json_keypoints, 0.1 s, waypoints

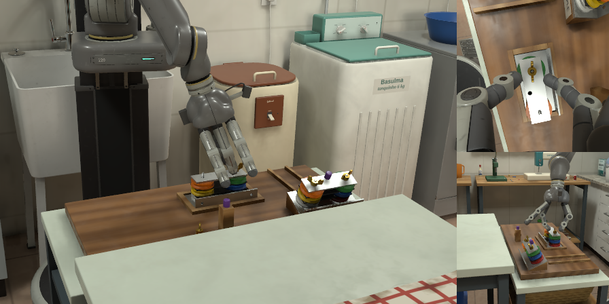R 592 224 909, 6 34 -94, 100 -4 5, 33, tips 0 -30 176, 30 125 157, 0 27 178, -30 125 157. Camera 1827 -81 1439, -90 22 -37, 23 97 3
{"arm": {"points": [585.1, 183.0, 1021.9, 565.9, 225.3, 908.1, 618.9, 223.2, 910.8], "thumb": [0.0, -29.6, 175.8], "index": [30.3, 124.5, 157.1], "middle": [0.0, 26.9, 177.7], "ring": [-30.3, 124.6, 157.0]}}

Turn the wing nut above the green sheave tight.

{"arm": {"points": [582.7, 211.7, 1027.6, 567.0, 239.4, 908.9, 617.0, 222.2, 910.0], "thumb": [0.0, -28.9, 175.7], "index": [30.3, 124.5, 157.6], "middle": [0.0, 27.0, 177.7], "ring": [-30.3, 125.8, 156.4]}}
